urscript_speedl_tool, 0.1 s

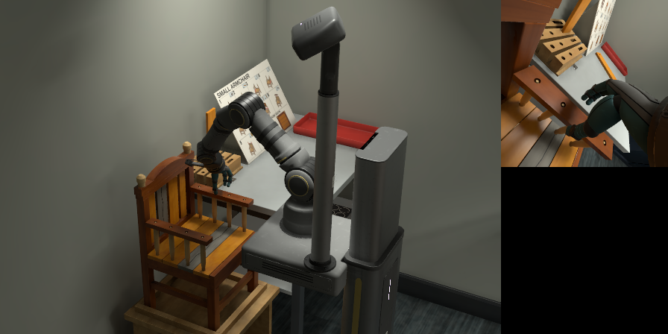R -100 1390 2436, 0 100 0, 49 0 87, 55, tips 13 6 104, 18 73 105, 3 73 105. Base. Camera 1782, 0 47 88, 100 0 0

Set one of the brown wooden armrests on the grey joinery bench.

speedl(in_tool([0.001, 0.002, 0.059, 0.00, 0.00, 0.00]), a=5)
rq_move(84)
set_thumb([0.000, 0.000, 0.000])
set_index([0.000, 0.000, 0.000])
set_middle([0.000, 0.000, 0.000])
set_base([0.000, 0.000, 0.00])
